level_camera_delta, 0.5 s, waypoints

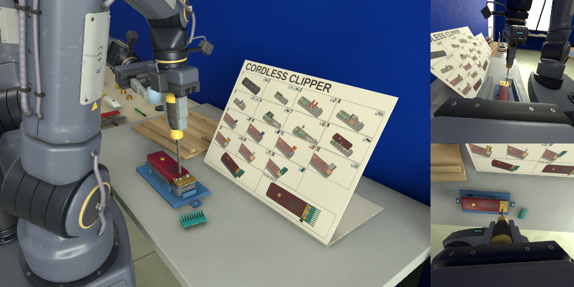R -91 276 675, 0 100 -1, 69 0 -72, 29. L -160 254 823, 55 26 -79, -82 0 -57, 42. Base. Camera 469, -1 44 90, 100 3 0

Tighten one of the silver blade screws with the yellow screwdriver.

R500502498501624499483 L500501500500500500500 B500500501
